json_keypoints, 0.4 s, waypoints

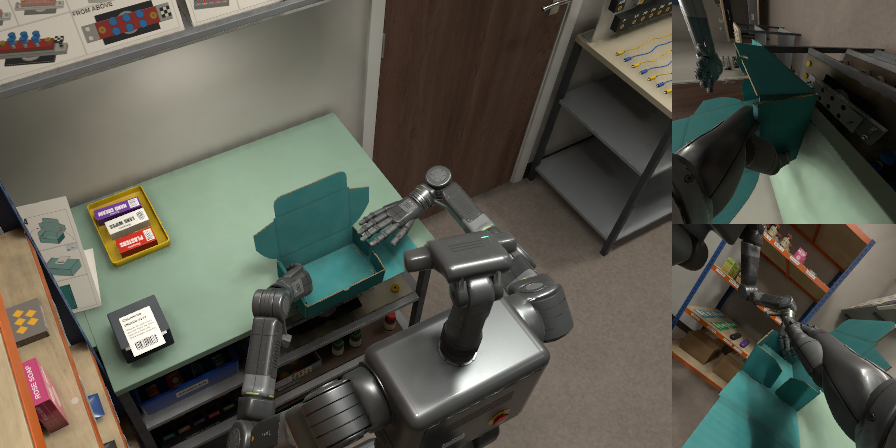R 472 -172 932, -13 60 -79, -19 77 62, 28, tips 56 104 74, 26 140 101, 4 153 102, -17 145 98, -40 123 85. L 506 93 888, 73 3 -69, 4 99 9, 6, tips 9 -36 123, 21 -58 125, 4 -57 124, -13 -55 122, -27 -55 109. Base. Camera -396 459 2360, 54 -30 -78, -47 -88 2
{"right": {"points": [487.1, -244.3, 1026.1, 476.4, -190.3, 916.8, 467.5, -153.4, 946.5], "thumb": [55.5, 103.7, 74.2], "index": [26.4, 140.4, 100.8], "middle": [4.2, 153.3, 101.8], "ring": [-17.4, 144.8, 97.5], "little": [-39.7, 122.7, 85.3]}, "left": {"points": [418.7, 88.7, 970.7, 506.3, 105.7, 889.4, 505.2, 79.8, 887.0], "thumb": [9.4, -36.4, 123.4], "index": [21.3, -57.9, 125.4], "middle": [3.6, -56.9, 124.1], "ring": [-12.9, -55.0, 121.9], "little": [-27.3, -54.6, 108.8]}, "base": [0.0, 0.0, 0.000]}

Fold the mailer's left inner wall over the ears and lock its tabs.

{"right": {"points": [488.6, -243.9, 1025.6, 477.1, -189.8, 916.4, 468.2, -153.1, 946.2], "thumb": [55.5, 104.6, 73.5], "index": [26.7, 143.1, 97.2], "middle": [4.4, 152.4, 102.6], "ring": [-17.6, 145.2, 96.7], "little": [-39.6, 122.0, 86.0]}, "left": {"points": [419.6, 89.5, 960.1, 506.3, 104.3, 877.8, 505.5, 84.4, 875.8], "thumb": [14.7, -43.4, 122.5], "index": [21.1, -52.2, 123.6], "middle": [3.7, -56.1, 123.8], "ring": [-12.5, -54.0, 121.3], "little": [-27.3, -54.5, 108.8]}, "base": [0.0, -0.1, -0.001]}
